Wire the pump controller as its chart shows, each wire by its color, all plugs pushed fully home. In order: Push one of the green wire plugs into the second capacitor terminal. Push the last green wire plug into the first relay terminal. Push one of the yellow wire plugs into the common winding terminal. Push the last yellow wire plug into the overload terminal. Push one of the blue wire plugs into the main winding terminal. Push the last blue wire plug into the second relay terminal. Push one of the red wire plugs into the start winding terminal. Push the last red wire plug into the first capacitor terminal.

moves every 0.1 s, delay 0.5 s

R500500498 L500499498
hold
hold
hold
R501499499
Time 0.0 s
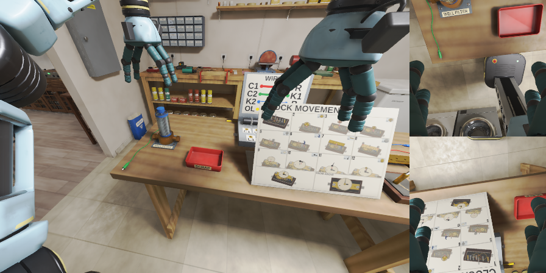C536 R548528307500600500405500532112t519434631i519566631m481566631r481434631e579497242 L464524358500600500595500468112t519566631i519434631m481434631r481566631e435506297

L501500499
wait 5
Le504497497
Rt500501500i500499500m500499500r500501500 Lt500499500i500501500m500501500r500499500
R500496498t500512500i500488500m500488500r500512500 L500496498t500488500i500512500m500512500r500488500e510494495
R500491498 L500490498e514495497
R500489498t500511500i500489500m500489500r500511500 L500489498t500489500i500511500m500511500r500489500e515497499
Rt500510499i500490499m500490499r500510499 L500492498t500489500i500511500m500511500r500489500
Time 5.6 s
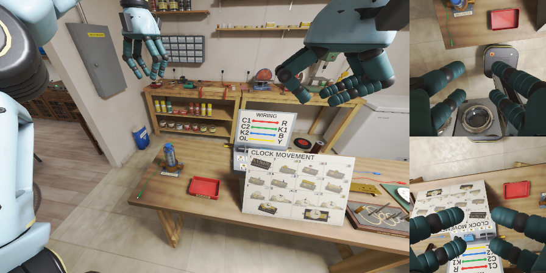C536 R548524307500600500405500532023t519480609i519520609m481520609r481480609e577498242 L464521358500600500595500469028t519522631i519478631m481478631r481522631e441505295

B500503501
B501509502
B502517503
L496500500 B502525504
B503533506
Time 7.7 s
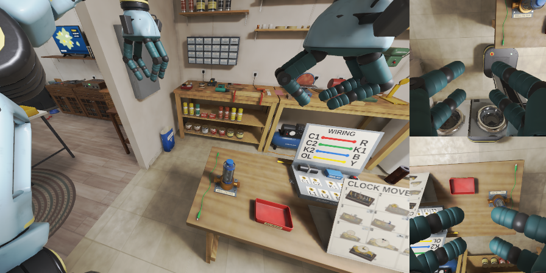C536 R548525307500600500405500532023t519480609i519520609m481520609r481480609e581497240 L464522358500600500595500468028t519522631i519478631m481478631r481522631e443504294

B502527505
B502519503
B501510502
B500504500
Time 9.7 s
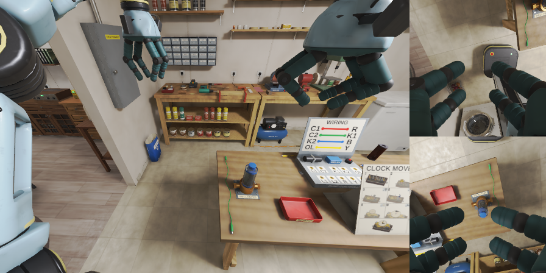C536 R548525307500600500405500532023t519480609i519520609m481520609r481480609e579497243 L464521358500600500595500468028t519522631i519478631m481478631r481522631e440504293

B505559414
B505560413
B505561412
B505561413
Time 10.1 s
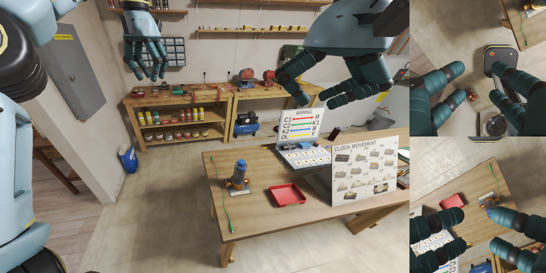C536 R548525307500600500405500532023t519480609i519520609m481520609r481480609e580497244 L464521358500600500595500468028t519522631i519478631m481478631r481522631e440504293

B505560413
B505559414
B504558415
B504557418
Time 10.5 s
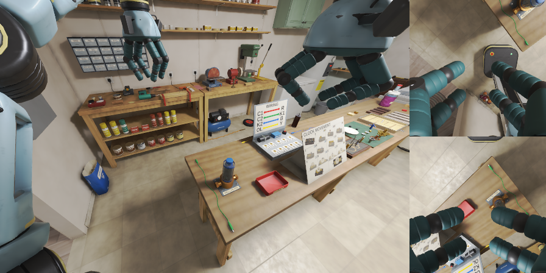C536 R548525307500600500405500532023t519480609i519520609m481520609r481480609e580497244 L464521358500600500595500468028t519522631i519478631m481478631r481522631e441504293

B504555421
B504552424
B503549428
B503547433
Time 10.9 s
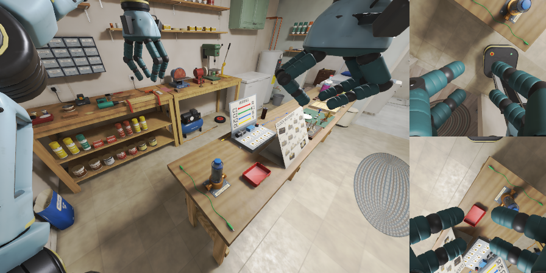C536 R548525307500600500405500532023t519480609i519520609m481520609r481480609e580497244 L464522358500600500595500468028t519522631i519478631m481478631r481522631e441504293

B503544437
B502540442
B501535448
B501532454
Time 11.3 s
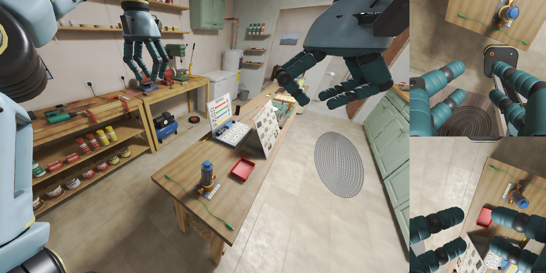C536 R548525307500600500405500532023t519480609i519520609m481520609r481480609e580497243 L464522358500600500595500468028t519522631i519478631m481478631r481522631e441504293

B501528460
B501523467
B501518474
B501513481
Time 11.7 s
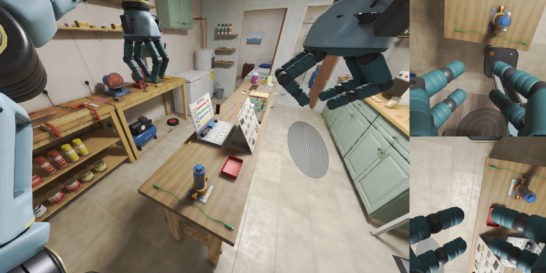C536 R548525307500600500405500532023t519480609i519520609m481520609r481480609e580497243 L464522358500600500595500468028t519522631i519478631m481478631r481522631e441504293

B500509487
hold
B500504499
B500508501
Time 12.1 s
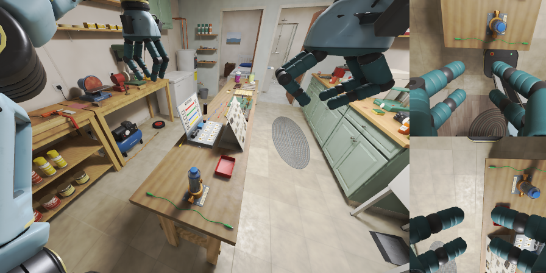C536 R548524307500600500405500532023t519480609i519520609m481520609r481480609e579497242 L464522358500600500595500468028t519522631i519478631m481478631r481522631e441504294

B500516500
B500523500
B500530500
B500536500
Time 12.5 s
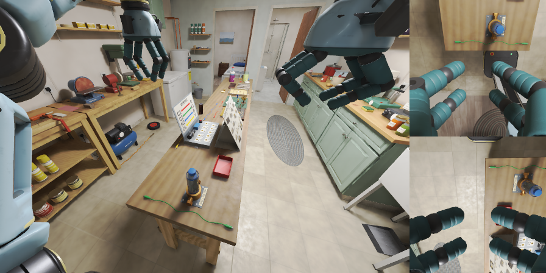C536 R548525307500600500405500532023t519480609i519520609m481520609r481480609e578497241 L464522358500600500595500468028t519522631i519478631m481478631r481522631e440503295

B500542500
B500546500
B500551500
B500555500
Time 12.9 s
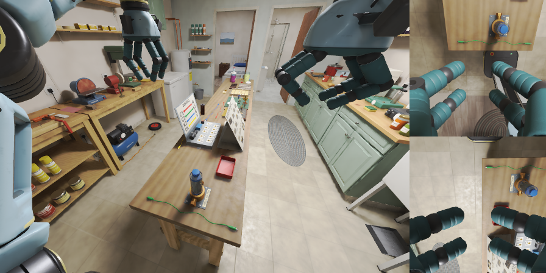C536 R548525307500600500405500532023t519480609i519520609m481520609r481480609e578497242 L463521358500600500595500468028t519522631i519478631m481478631r481522631e440504295

B500559500
B500561501
B500563501
B500564500
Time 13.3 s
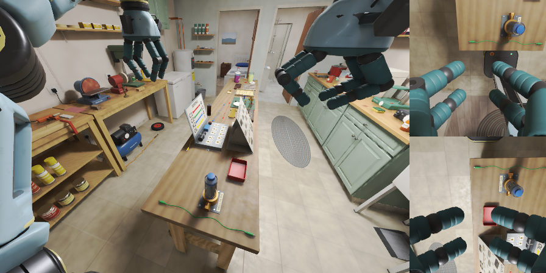C536 R548525307500600500405500532023t519480609i519520609m481520609r481480609e580497241 L464521358500600500595500468028t519522631i519478631m481478631r481522631e442504294

B500565500
B500564500
B500563500
B500561500
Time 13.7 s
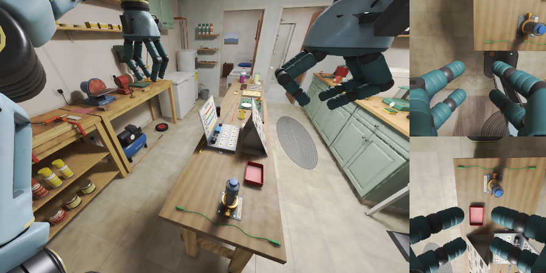C536 R548525307500600500405500532023t519480609i519520609m481520609r481480609e581497241 L464521358500600500595500468028t519522631i519478631m481478631r481522631e443504294

B500559500
B500555500
B500551500
B500546501
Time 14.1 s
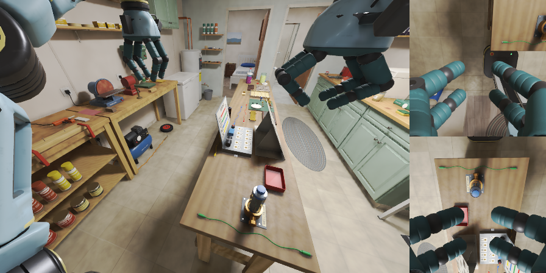C536 R548525307500600500405500532023t519480609i519520609m481520609r481480609e581497241 L464521358500600500595500468028t519522631i519478631m481478631r481522631e443504294

B500540501
B500534500
B500528500
B500522500
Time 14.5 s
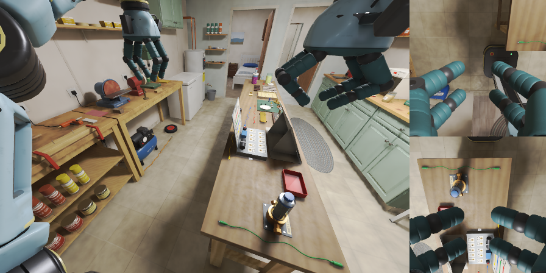C536 R548525307500600500405500532023t519480609i519520609m481520609r481480609e581497241 L464522358500600500595500468028t519522631i519478631m481478631r481522631e443504294

B500516500
B500509500
B500504499
B500503494
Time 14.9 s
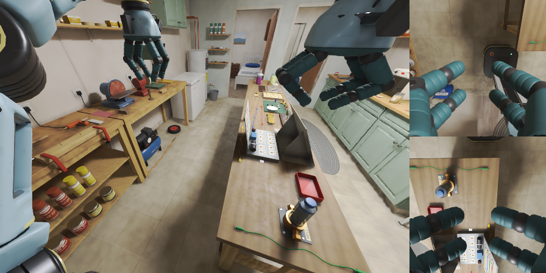C536 R548524307500600500405500532023t519480609i519520609m481520609r481480609e580497241 L464522358500600500595500468028t519522631i519478631m481478631r481522631e442503294

B500508487
B500514479
B500519473
B500523466
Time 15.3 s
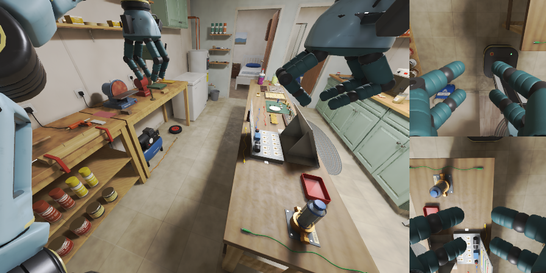C536 R548524307500600500405500532023t519480609i519520609m481520609r481480609e579497241 L464522358500600500595500468028t519522631i519478631m481478631r481522631e441503295

B501528460
B502532453
B502536448
B502539442
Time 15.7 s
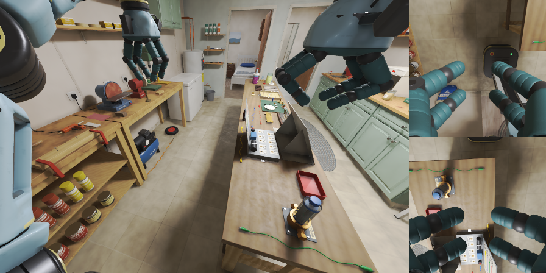C536 R548525307500600500405500532023t519480609i519520609m481520609r481480609e577497243 L463521358500600500595500469028t519522631i519478631m481478631r481522631e439504295

B502543437
B503546432
B503549428
B504551424
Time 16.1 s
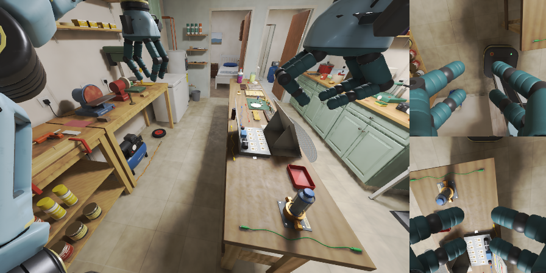C536 R548525307500600500405500532023t519480609i519520609m481520609r481480609e579497243 L464521358500600500595500469028t519522631i519478631m481478631r481522631e440504294

B504554421
B504556418
B504557416
B505558414
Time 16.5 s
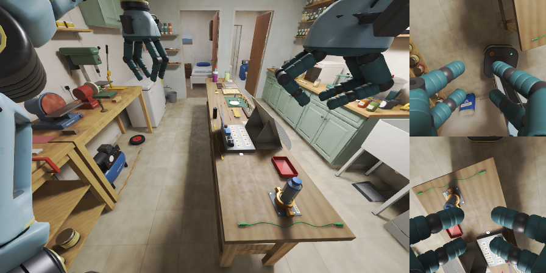C536 R548525307500600500405500532023t519480609i519520609m481520609r481480609e579497244 L464521358500600500595500468028t519522631i519478631m481478631r481522631e440504293

B505559413
B505560412
B505559412
B505559413
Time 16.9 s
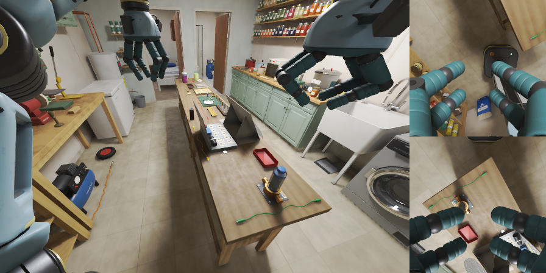C536 R548525307500600500405500532023t519480609i519520609m481520609r481480609e580497244 L464522358500600500595500468028t519522631i519478631m481478631r481522631e440504293

B504558414
B504557416
B504555418
B504554421
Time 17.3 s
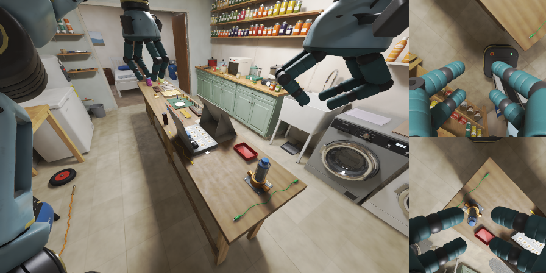C536 R548525307500600500405500532023t519480609i519520609m481520609r481480609e580497244 L464521358500600500595500468028t519522631i519478631m481478631r481522631e441504293

B504552424
B503549429
B503545433
B502542438
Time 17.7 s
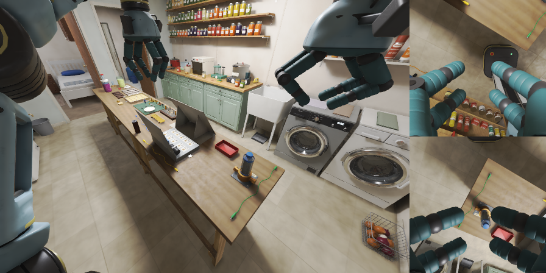C536 R548525307500600500405500532023t519480609i519520609m481520609r481480609e580497244 L464522358500600500595500468028t519522631i519478631m481478631r481522631e441504293

B502539442
B502535448
B502531454
B501527461
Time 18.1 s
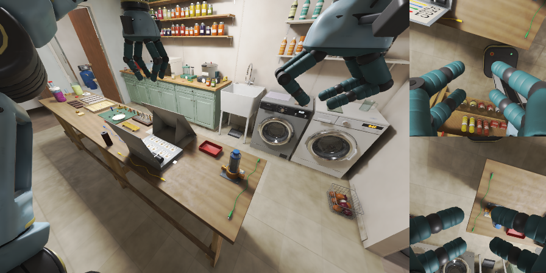C536 R548525307500600500405500532023t519480609i519520609m481520609r481480609e580497243 L464522358500600500595500468028t519522631i519478631m481478631r481522631e441504293

B500523467
B500518473
B500513480
B500508488
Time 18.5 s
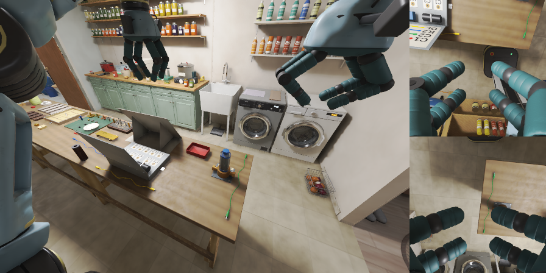C536 R548524307500600500405500532023t519480609i519520609m481520609r481480609e579497243 L464521358500600500595500468028t519522631i519478631m481478631r481522631e441504294

B500504495
hold
hold
hold
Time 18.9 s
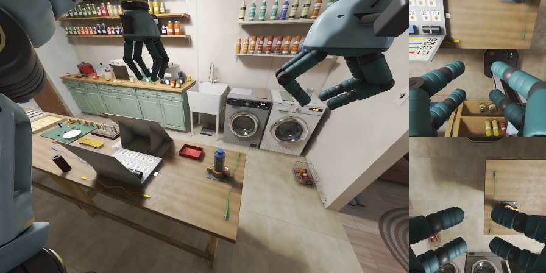C536 R548524307500600500405500532023t519480609i519520609m481520609r481480609e579497242 L464522358500600500595500468028t519522631i519478631m481478631r481522631e441504294

hold
B500501500
B500505498
B499512496
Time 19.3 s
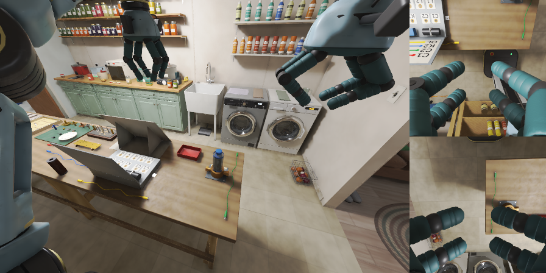C536 R548525307500600500405500532023t519480609i519520609m481520609r481480609e578497242 L464521358500600500595500468028t519522631i519478631m481478631r481522631e440504295

B498519493
B498526491
B497532488
B497538487
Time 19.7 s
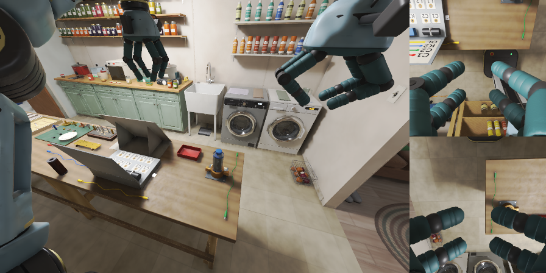C536 R548525307500600500405500532023t519480609i519520609m481520609r481480609e578497242 L464521358500600500595500468028t519522631i519478631m481478631r481522631e440504295

B497543485
B497548483
B496553481
B496557480
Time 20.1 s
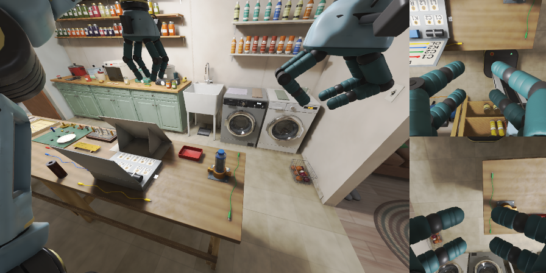C536 R548525307500600500405500532023t519480609i519520609m481520609r481480609e578497242 L463521358500600500595500468028t519522631i519478631m481478631r481522631e440504295

B496560479
B496562478
B495564478
B495565477
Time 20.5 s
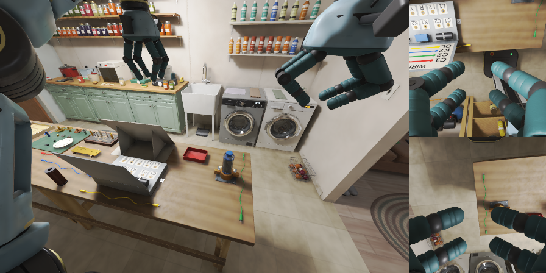C536 R548525307500600500405500532023t519480609i519520609m481520609r481480609e580497242 L464521358500600500595500468028t519522631i519478631m481478631r481522631e441504294

B496565477
B496565477
B496564478
B495562478
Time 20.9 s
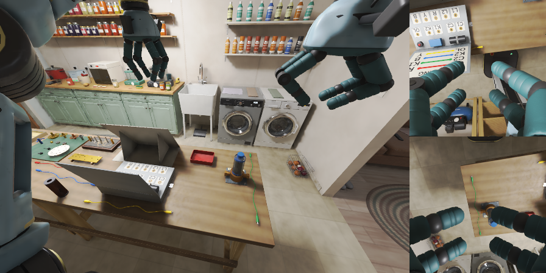C536 R548525307500600500405500532023t519480609i519520609m481520609r481480609e581497242 L464521358500600500595500468028t519522631i519478631m481478631r481522631e442504294

B496559479
B496556480
B497552482
B496547483
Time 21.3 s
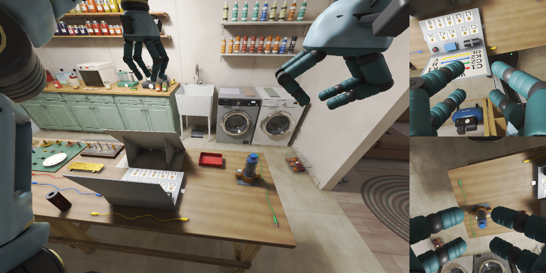C536 R548525307500600500405500532023t519480609i519520609m481520609r481480609e581497242 L464521358500600500595500468028t519522631i519478631m481478631r481522631e443504294

B497542485
B497537487
B498531489
B498525491
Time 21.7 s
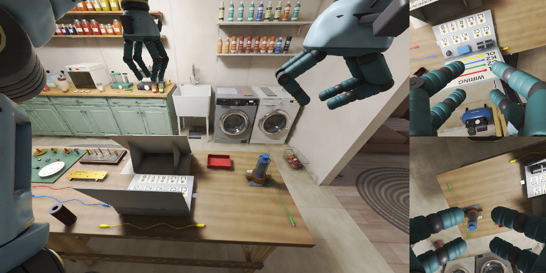C536 R548524307500600500405500532023t519480609i519520609m481520609r481480609e581497242 L464522358500600500595500468028t519522631i519478631m481478631r481522631e443504294

B498518493
B499511496
B500505498
hold
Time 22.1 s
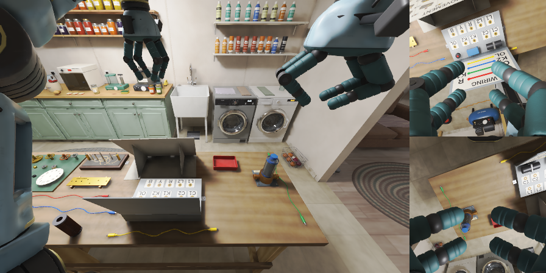C536 R548525307500600500405500532023t519480609i519520609m481520609r481480609e580497241 L464522358500600500595500468028t519522631i519478631m481478631r481522631e442504294

hold
hold
hold
hold
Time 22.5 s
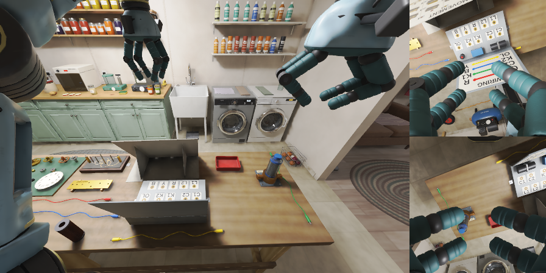C536 R548524307500600500405500532023t519480609i519520609m481520609r481480609e579497241 L464522358500600500595500468028t519522631i519478631m481478631r481522631e441504295

R500500499
R504504503500499501500
R509512509500497502500e509508511
R515523518499495503500e517515518
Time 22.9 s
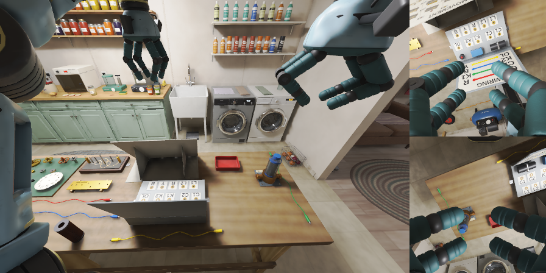C536 R548525307500600500405500532023t519480609i519520609m481520609r481480609e577497242 L464521358500600500595500468028t519522631i519478631m481478631r481522631e439504295

R521535526499493504500e524523525
R527547534500492505500e530531530
R533559539501491506500e536541531
R539572541501491507500e540551531
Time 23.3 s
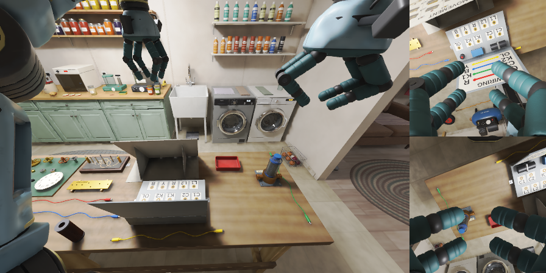C536 R548525308500600500405500531023t519480609i519520609m481520609r481480609e578497242 L464521358500600500595500469028t519522631i519478631m481478631r481522631e440504295

R544585540502491507500e542561529
R549597536503492507500e543569523
R554606529504493505500e542576515
R558613519504494503500e540579504
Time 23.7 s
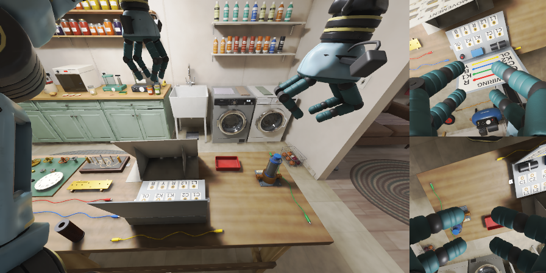C536 R555538317495600499403495523023t519480609i519520609m481520609r481480609e585503249 L464521358500600500595500468028t519522631i519478631m481478631r481522631e440504295

R561617508504496501500e536579494
R563617496504497498500e531575486
R563613484503498496500e526571477
R562605474502497493500e521563472
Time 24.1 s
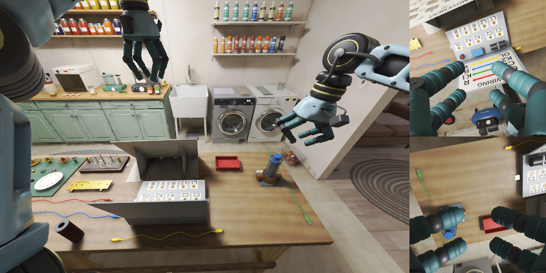C536 R570567331486599499402486513023t519480609i519520609m481520609r481480609e599522259 L464521358500600500595500468028t519522631i519478631m481478631r481522631e440503295

R558594466501497492500e517553469
R553580463500497491500e512544471
R545565463499498491500e509534472
R536550467499498491500e506525477
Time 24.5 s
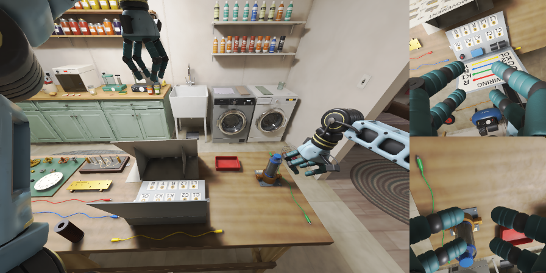C536 R590606334485599502401485507023t519480609i519520609m481520609r481480609e611548258 L463521358500600500595500468028t519522631i519478631m481478631r481522631e439503294

R525534474499498493500e504516483
R514519484e502509491
R506508492
hold
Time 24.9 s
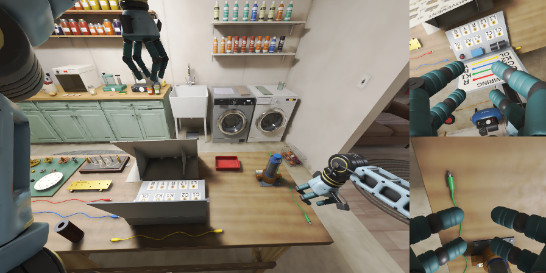C536 R610637324493600501400492504023t519480609i519520609m481520609r481480609e618568248 L463521358500600500595500468028t519522631i519478631m481478631r481522631e439503295

hold
hold
hold
hold
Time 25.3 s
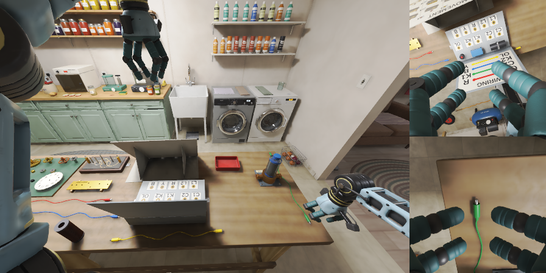C536 R619649316499600500400499502023t519480609i519520609m481520609r481480609e620574241 L463521358500600500595500468028t519522631i519478631m481478631r481522631e439503295

R498499499
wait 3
R499519500
R499536500
R499536499
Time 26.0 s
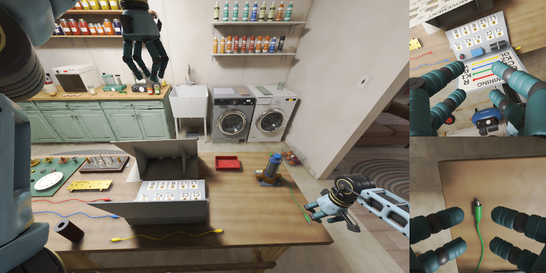C536 R619649315500600500400500502023t519480609i519520609m481520609r481480609e620575241 L464521358500600500595500468028t519522631i519478631m481478631r481522631e440503295

hold
hold
hold
hold
R500508499500499499500
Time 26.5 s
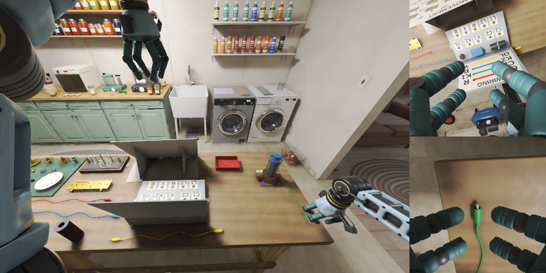C536 R619654316499600500400500502023t519480609i519520609m481520609r481480609e619577242 L464521358500600500595500468028t519522631i519478631m481478631r481522631e440503295

R500516499
R500521499500499499500
R500520499
R500514499
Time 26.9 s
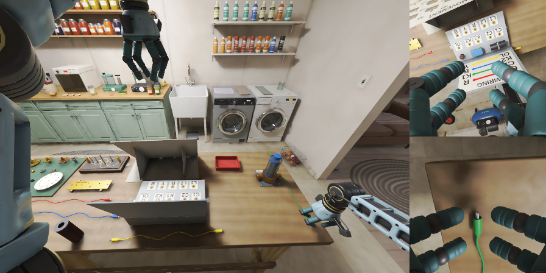C536 R619660315500600500400500502023t519480609i519520609m481520609r481480609e618579243 L464521358500600500595500468028t519522631i519478631m481478631r481522631e440503295

R500509498
hold
R499501499
hold
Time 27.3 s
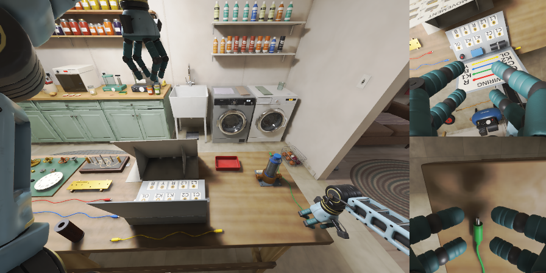C536 R619664315500600500400500501023t519480609i519520609m481520609r481480609e617580244 L464521358500600500595500468028t519522631i519478631m481478631r481522631e440503295

hold
hold
hold
R499501499
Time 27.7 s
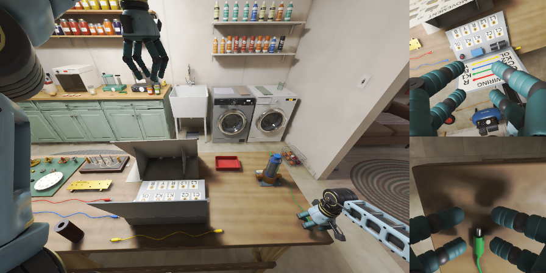C536 R619668315501600500400501501023t519480609i519520609m481520609r481480609e615582245 L464521358500600500595500468028t519522631i519478631m481478631r481522631e440503295

R499502499
R499503499
R500503499
R500504499
R500504499
R499504499
